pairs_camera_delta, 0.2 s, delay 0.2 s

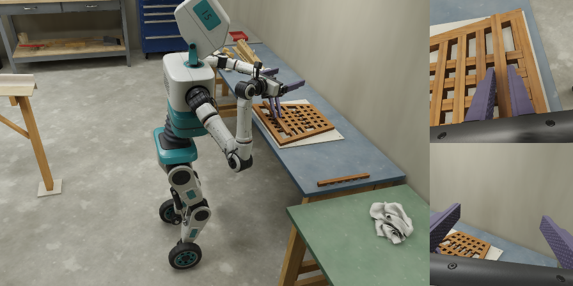R 306 -275 1495, 75 -30 59, 66 47 -59, 128. L 359 -155 2065, 18 97 -18, -96 13 -25, 19. Base. Camera 1130, 4 -81 -58

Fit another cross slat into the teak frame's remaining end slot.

R: position x=+0 y=+0 z=+0 | L: position x=-1 y=+11 z=+8 rotation rx=+0.7 ry=+0.1 rz=-0.1 grip=-19 | base forward=+0 left=+0 turn_left=+0.0
